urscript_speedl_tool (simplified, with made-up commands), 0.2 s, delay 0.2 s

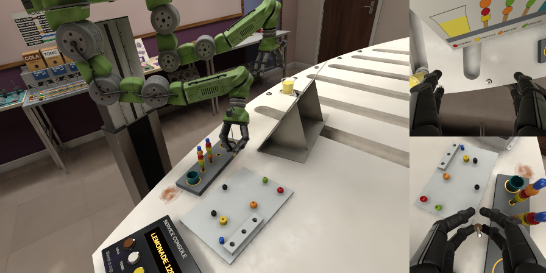R 36 496 697, -21 84 -50, -92 1 40, 7, tips 19 -12 147, 18 11 146, -18 12 147, -18 -12 147. L 258 354 1103, 0 100 0, -79 0 -62, 126, tips 18 74 147, 18 -74 147, -18 -74 147, -18 74 147. Base. Camera 595, -7 52 85, 99 14 0

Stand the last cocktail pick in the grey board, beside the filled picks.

right: speedl(in_tool([-0.057, 0.160, 0.029, -0.01, -0.04, 0.02]), a=5)
right: rq_move(241)
right: set_thumb([0.000, 0.000, 0.000])
right: set_index([0.000, 0.000, 0.000])
right: set_middle([0.000, -0.006, 0.001])
right: set_ring([0.000, 0.008, -0.001])
left: speedl(in_tool([0.000, 0.000, 0.000, 0.00, 0.00, 0.00]), a=5)
left: rq_move(0)
left: set_thumb([0.000, 0.000, 0.000])
left: set_index([0.000, 0.000, 0.000])
left: set_middle([0.000, 0.000, 0.000])
left: set_ring([0.000, 0.000, 0.000])
set_base([0.000, 0.000, 0.00])
